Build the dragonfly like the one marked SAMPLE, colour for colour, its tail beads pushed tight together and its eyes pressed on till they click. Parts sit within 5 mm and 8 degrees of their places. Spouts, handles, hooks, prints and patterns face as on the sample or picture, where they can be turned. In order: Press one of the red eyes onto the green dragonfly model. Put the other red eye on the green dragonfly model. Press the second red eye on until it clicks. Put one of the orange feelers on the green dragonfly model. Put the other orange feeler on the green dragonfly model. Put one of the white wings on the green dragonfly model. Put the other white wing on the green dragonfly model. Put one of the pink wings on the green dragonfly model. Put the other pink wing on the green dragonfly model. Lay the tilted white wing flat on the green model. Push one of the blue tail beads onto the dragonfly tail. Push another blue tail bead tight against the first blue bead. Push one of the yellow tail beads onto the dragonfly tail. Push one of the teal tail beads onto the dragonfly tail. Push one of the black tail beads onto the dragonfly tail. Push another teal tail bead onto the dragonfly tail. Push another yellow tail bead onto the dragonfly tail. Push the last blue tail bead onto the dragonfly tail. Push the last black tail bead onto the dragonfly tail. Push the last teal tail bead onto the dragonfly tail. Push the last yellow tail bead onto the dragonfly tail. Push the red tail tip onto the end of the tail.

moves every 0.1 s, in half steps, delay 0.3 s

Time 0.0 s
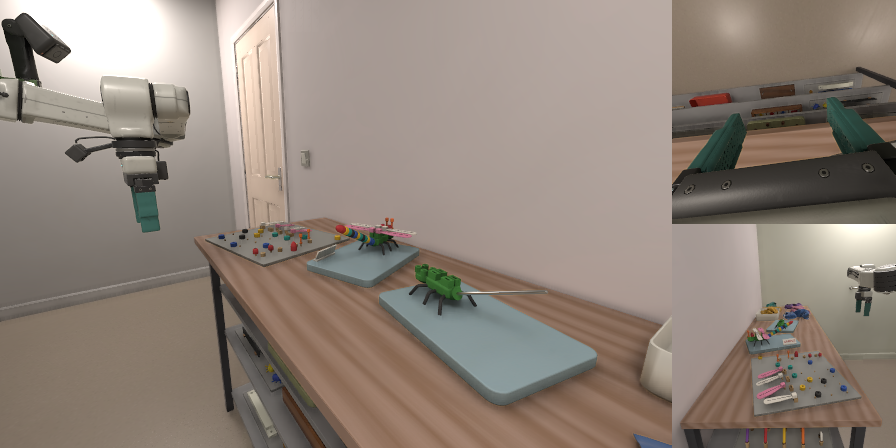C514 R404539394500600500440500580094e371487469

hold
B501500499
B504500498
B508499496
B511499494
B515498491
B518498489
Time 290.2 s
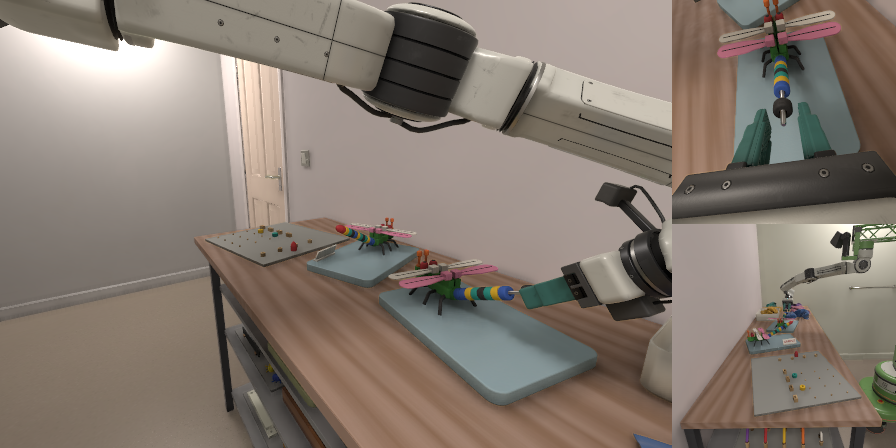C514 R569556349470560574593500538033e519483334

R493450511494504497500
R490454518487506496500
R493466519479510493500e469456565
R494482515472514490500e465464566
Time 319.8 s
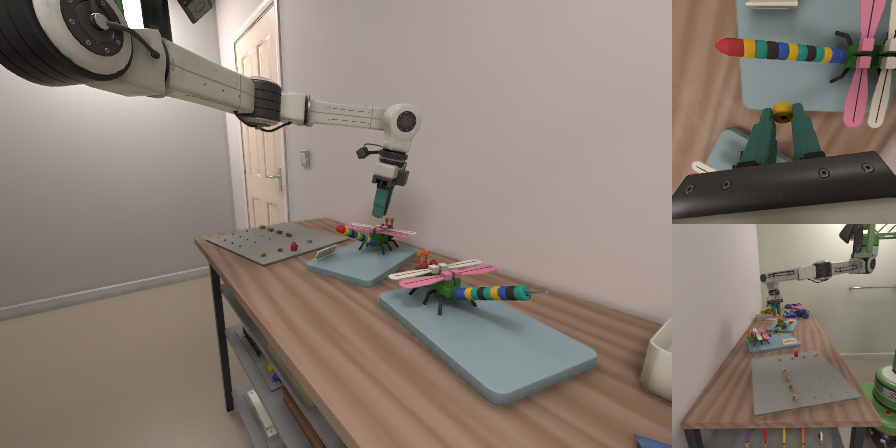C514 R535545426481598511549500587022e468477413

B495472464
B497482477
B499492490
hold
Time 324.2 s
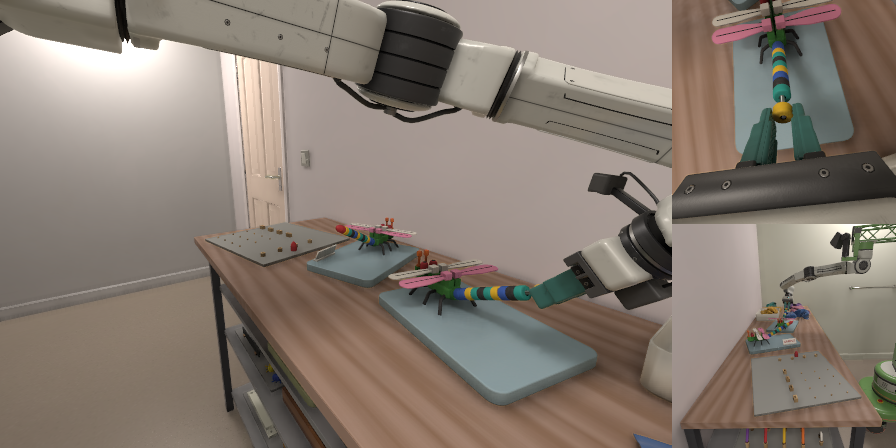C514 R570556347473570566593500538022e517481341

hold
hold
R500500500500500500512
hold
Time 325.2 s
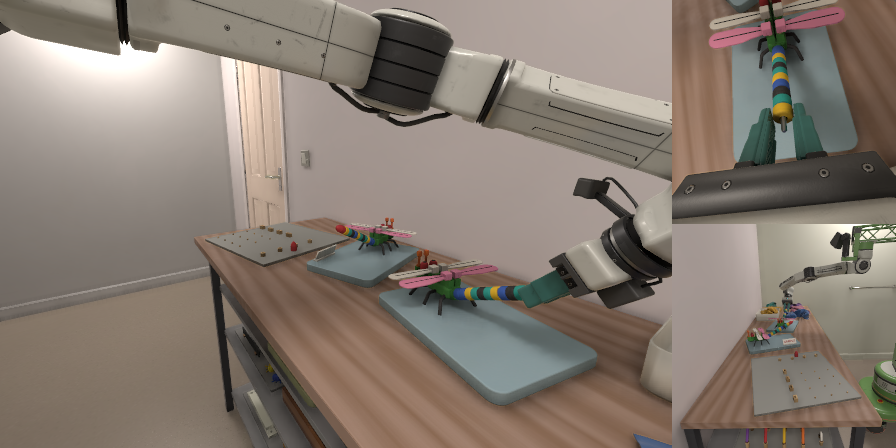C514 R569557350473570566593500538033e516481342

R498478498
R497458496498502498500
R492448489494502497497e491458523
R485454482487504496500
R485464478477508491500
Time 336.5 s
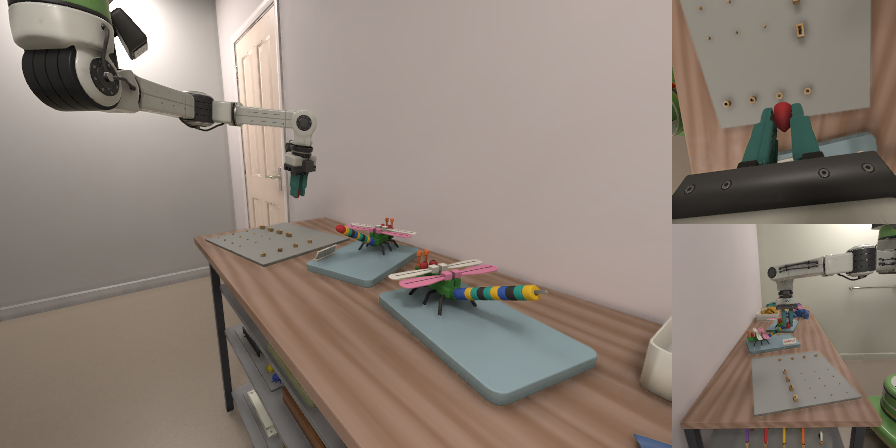C514 R469540497485598514570500571020e400472489

R502500498 B491451438
B490447433
B489444430
B489444429
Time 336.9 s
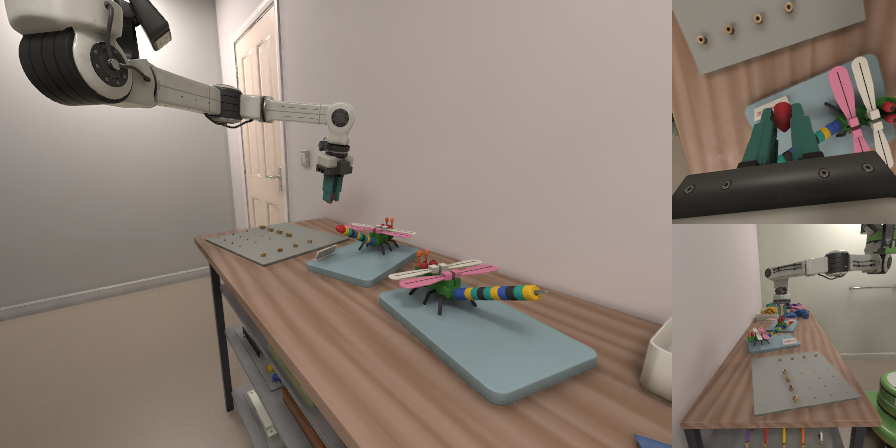C514 R503540459487598517580500560020e436472459

B490445430
B491449435
B492454441
B493460449
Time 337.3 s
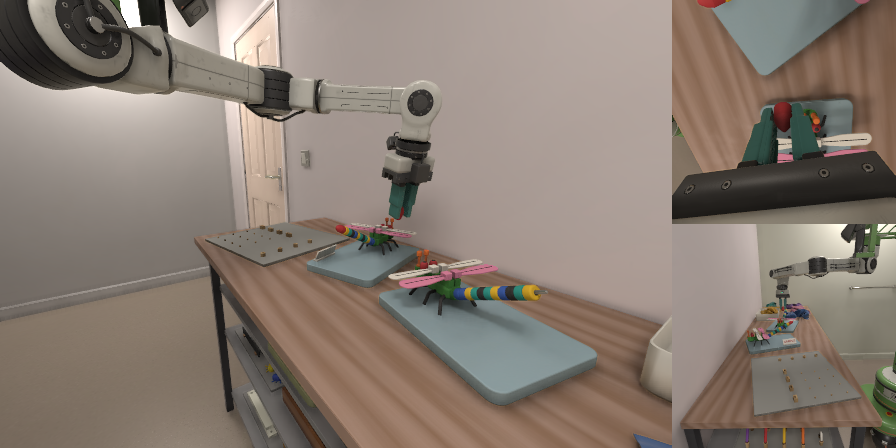C514 R544540389491598520592500539020e475472412

B494468460
B496477471
B498487483
hold
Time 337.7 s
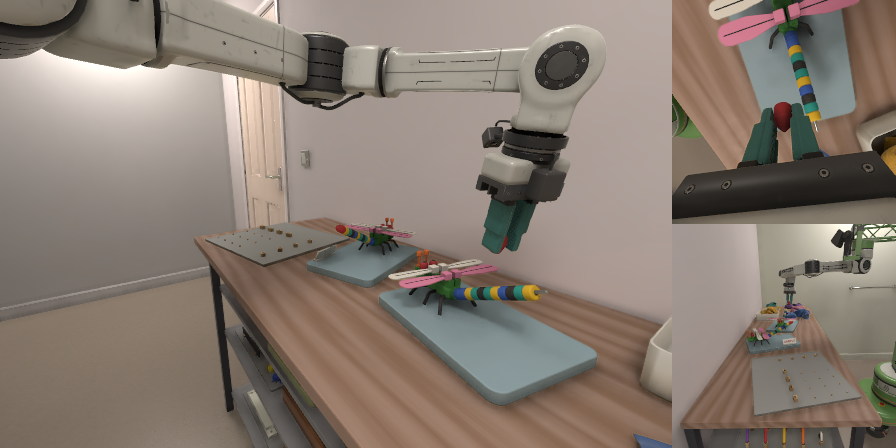C514 R560540344494597522597500525020e497471373

hold
R505506507510496503500
R512512514521494505500
R517516520527492506500
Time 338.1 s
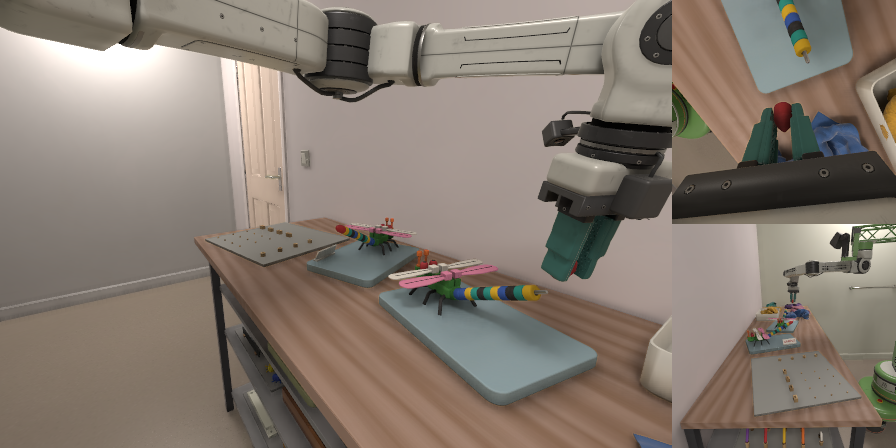C514 R563540331495598522598500521020e500471366

R517518524531490508500
R519520524534490509500
R519518524534490509500
R517516524534488509500
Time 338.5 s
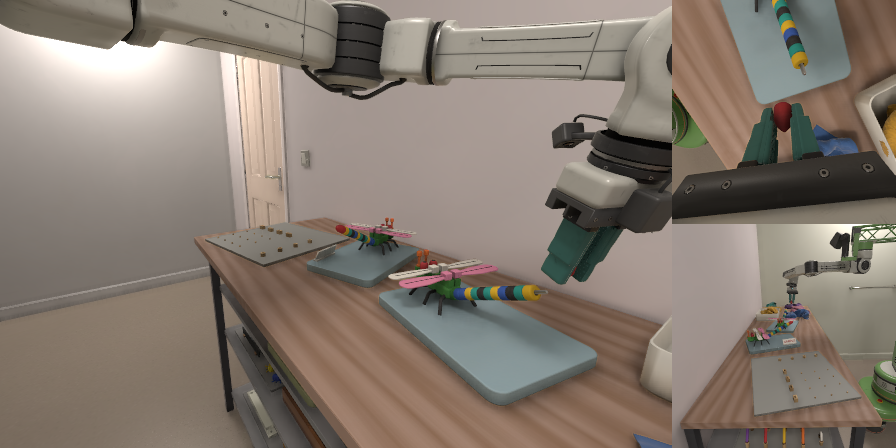C514 R566543334490593536597500526020e507471358

R517516524534490511500
R515514520528492510500
R510508515521492507500
R505504507513496504500
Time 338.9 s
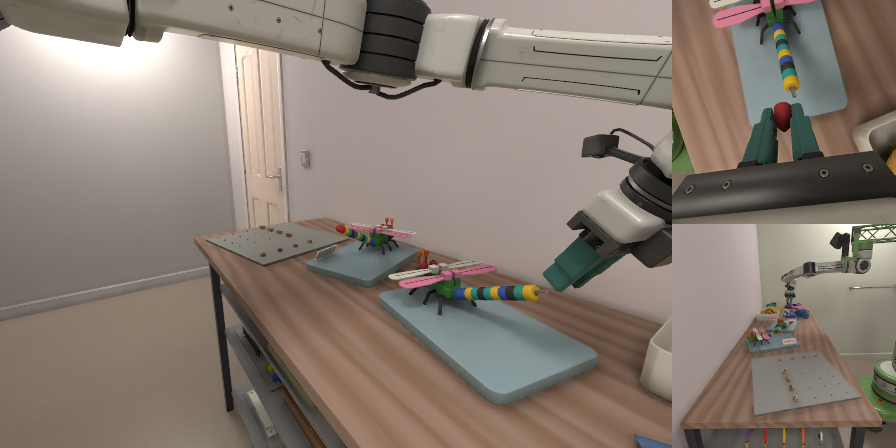C514 R571547340478578559594500535020e516474345

hold
hold
hold
hold
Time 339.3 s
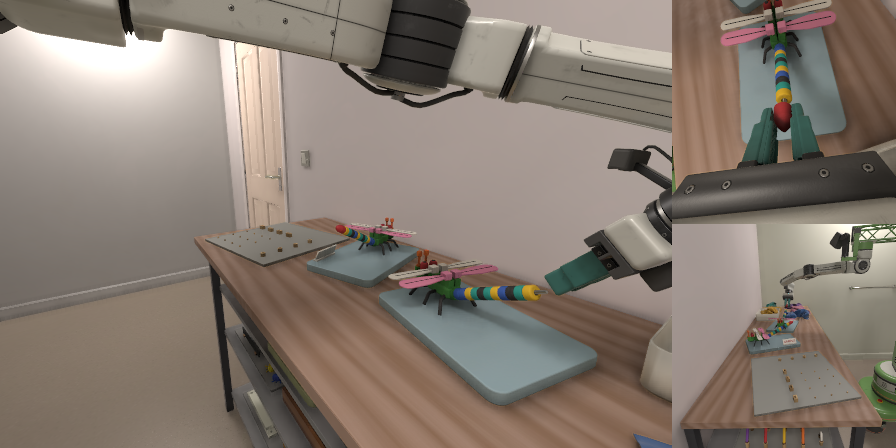C514 R572549342473570566593500538020e519477338

hold
R501498496
hold
hold
R500500498
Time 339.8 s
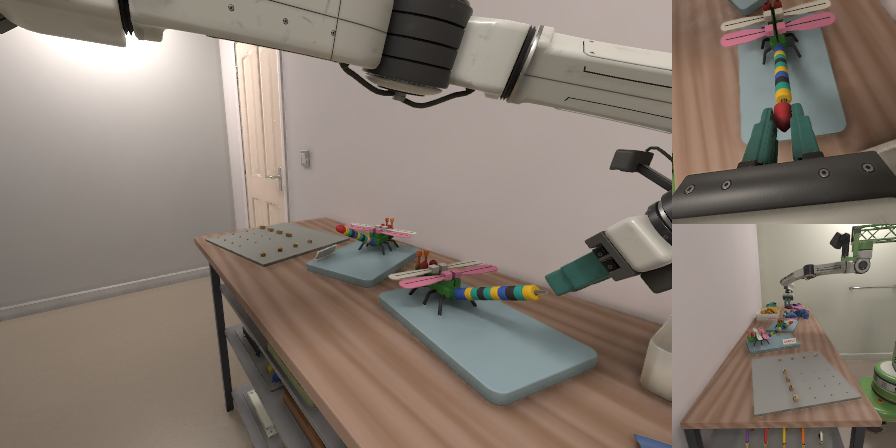C514 R572548342473571566593500538020e519477338

hold
hold
R500510500
R500522502
R499522504e503508494
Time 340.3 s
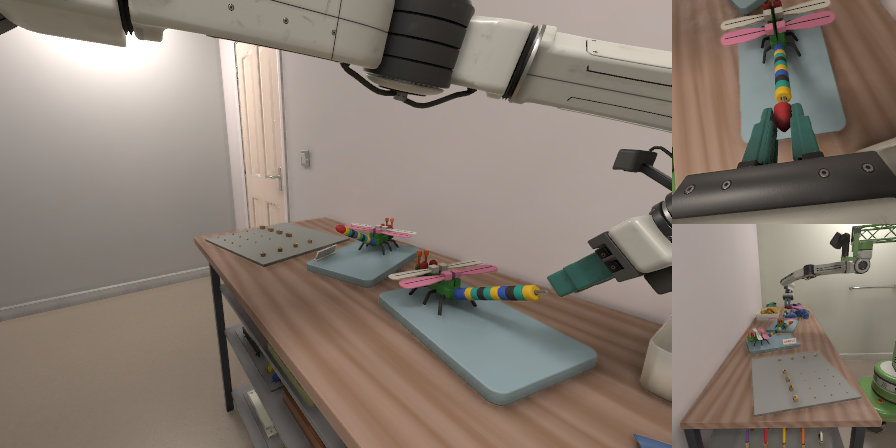C514 R572548341473571566593500538020e519477338

R497514505
R497508506
R495506509
R495504509
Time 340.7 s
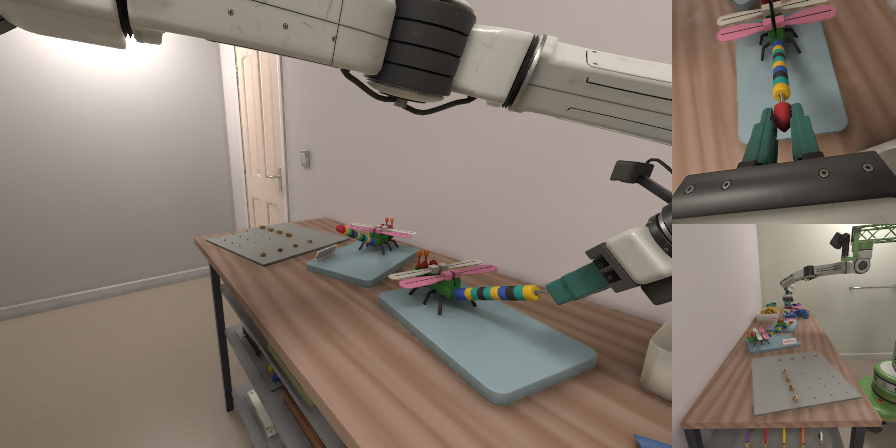C514 R572552342473570566593500538020e520478337

R495504507
R495504509
R495502509
hold
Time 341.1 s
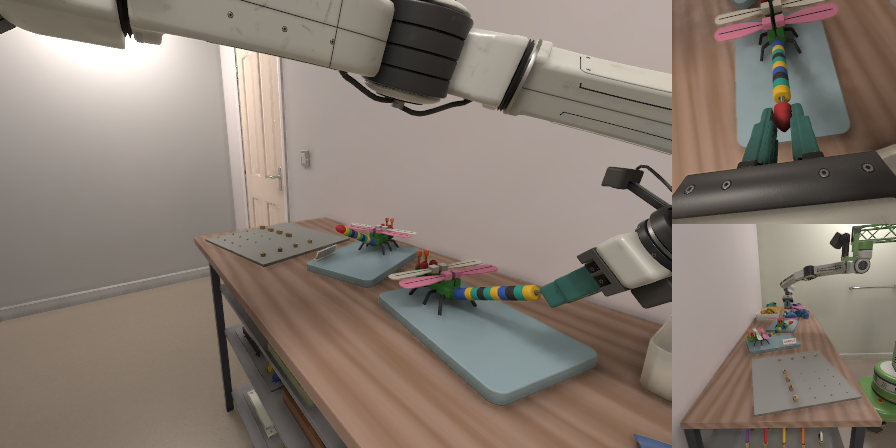C514 R572554344473571566593500538020e519479338

R499502504
R499502504
hold
hold
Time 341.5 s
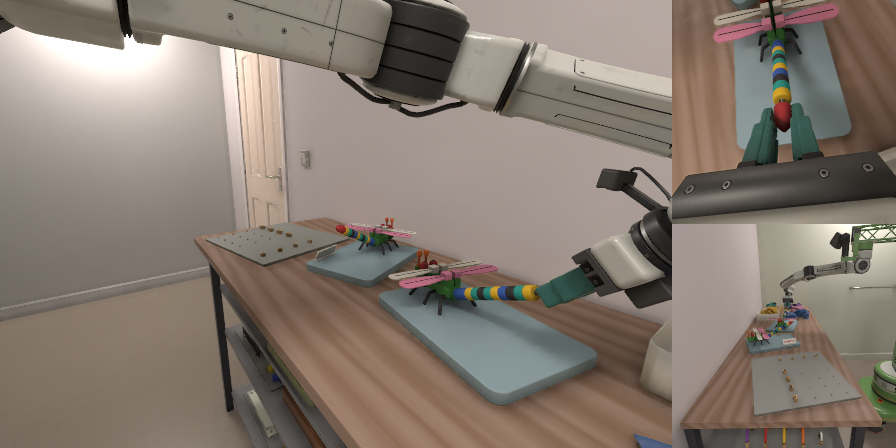C514 R571554345473571566593500538020e519479339

R495504509
R494506515
R493508519
R491508519
hold
R495504509
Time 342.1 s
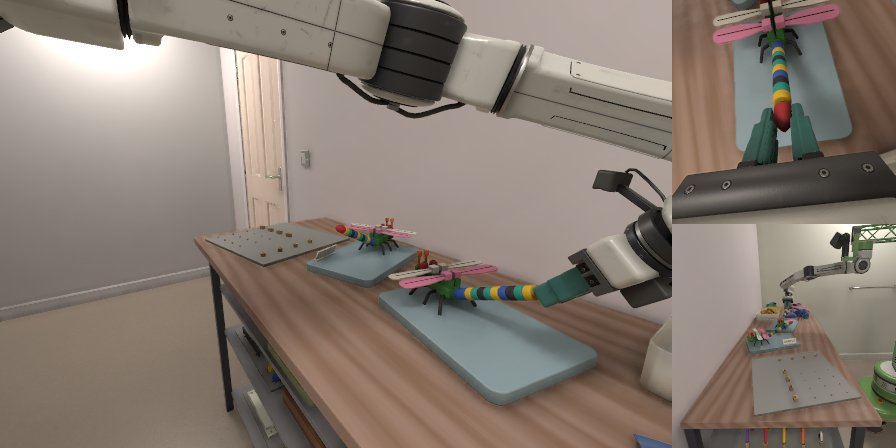C514 R571555346473571565593500537020e518479340

hold
hold
R499502504
R500500500500500500512
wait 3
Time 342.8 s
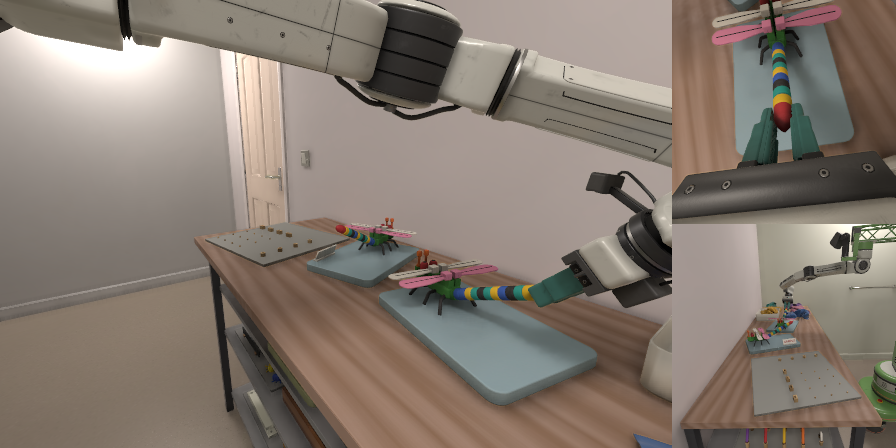C514 R570555347473571566593500537020e518479341

hold
R500498498
hold
hold
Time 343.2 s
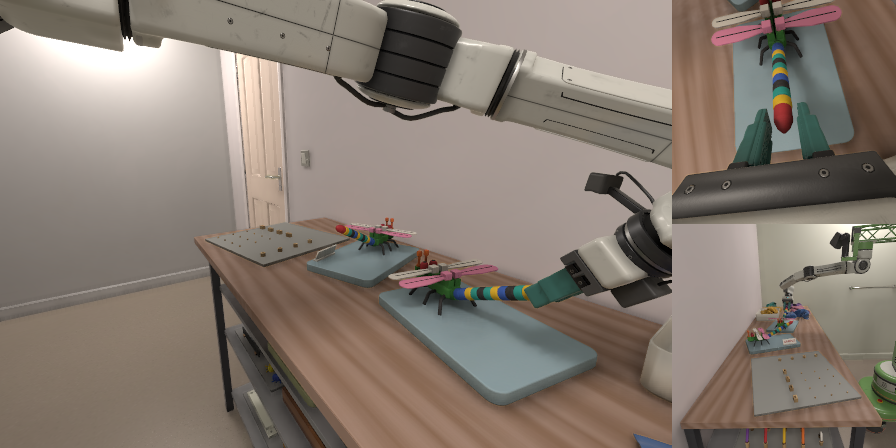C514 R570555347474571566593500537032e518480341

hold
R503482494
R504462487500500500538
R504440487498500498500
R501426496496500499500e493450519
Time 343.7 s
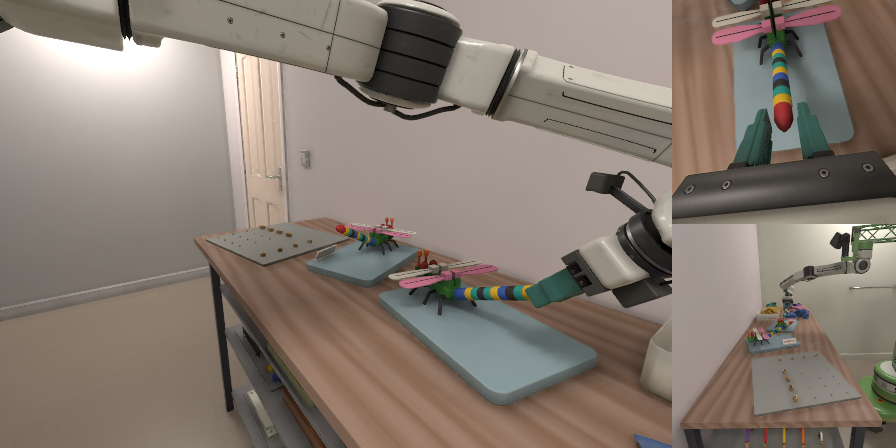C514 R570555347474571566593500537032e518479341

R499414504492498497500
R497414506490498497500e485424522
R495432509492500497500
R497454506495500497500
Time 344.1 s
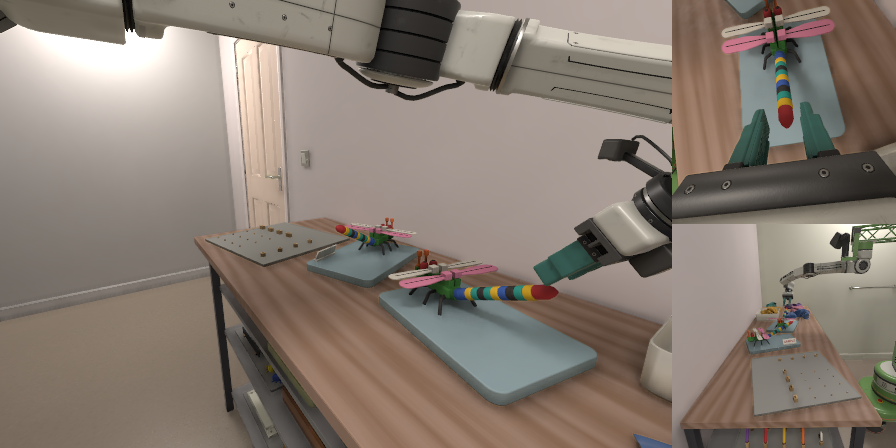C514 R571541345474573564593500537047e516469344

R499478504
hold
R500498498
hold
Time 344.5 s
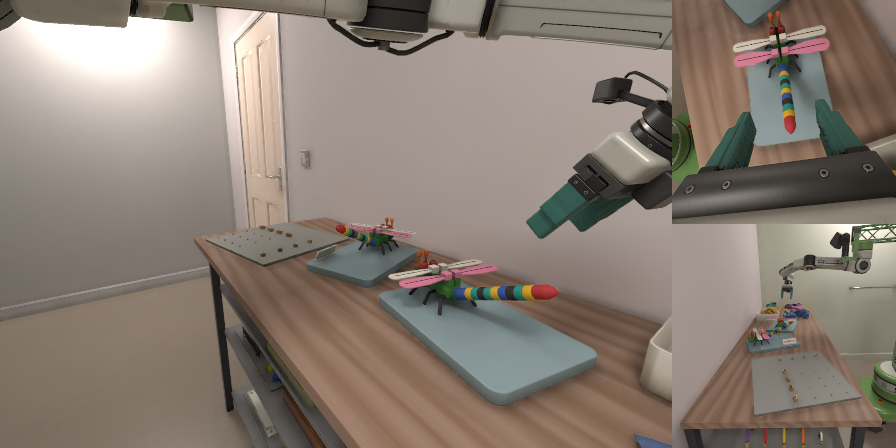C514 R570528347476577560593500538070e514460347

hold
hold
hold
hold
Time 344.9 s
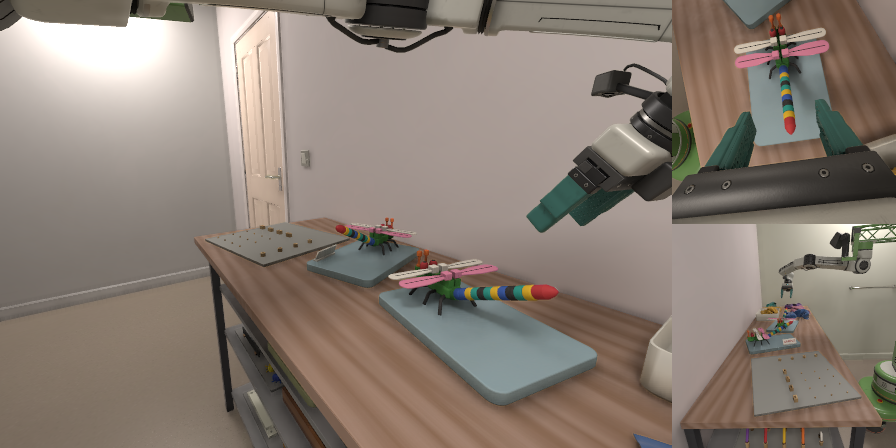C514 R570528346476576560593500538070e514460347

hold
hold
hold
hold
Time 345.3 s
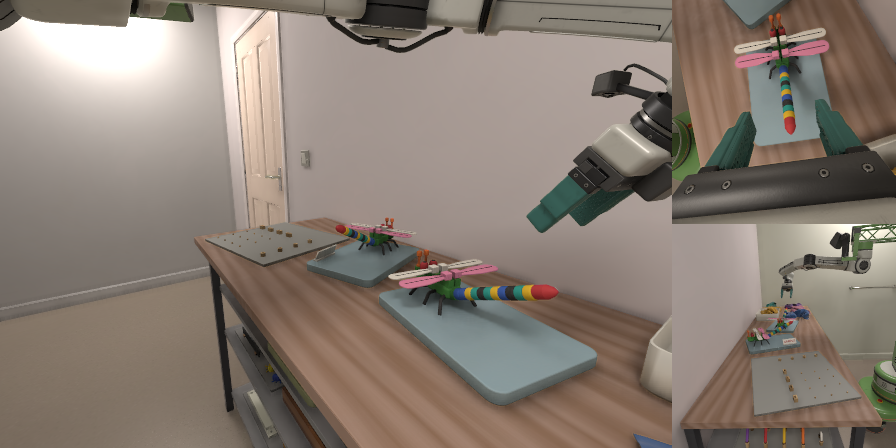C514 R571528346476576560593500538070e514460347

hold
hold
hold
hold
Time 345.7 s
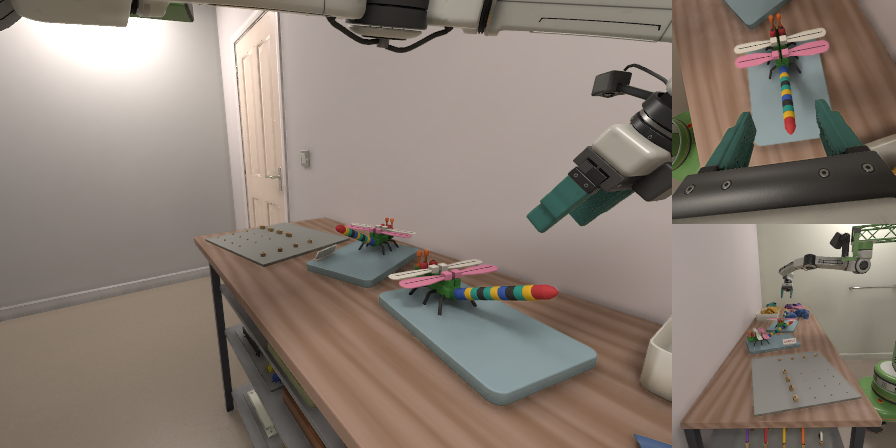C514 R571528346476576560593500538070e514460347

done
